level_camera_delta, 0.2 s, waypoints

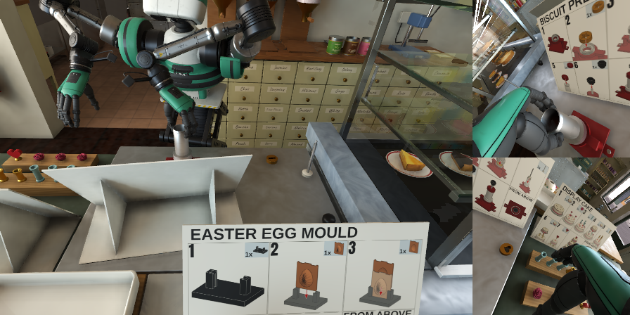R -474 432 767, 0 100 0, -17 0 -99, 96, tips 15 -12 123, 21 106 124, 4 106 125, -13 107 122, -28 104 102. L -153 436 700, 1 100 0, -88 1 48, 37, tips 16 -21 124, 23 -74 126, 6 -73 125, -10 -43 56, -22 -42 51. Base. Camera 607, 3 60 80, 100 -5 0

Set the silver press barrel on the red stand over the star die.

R500500500 L500500500501552501485t500475493i498515497m500512497r500500500l500500500 B500500500
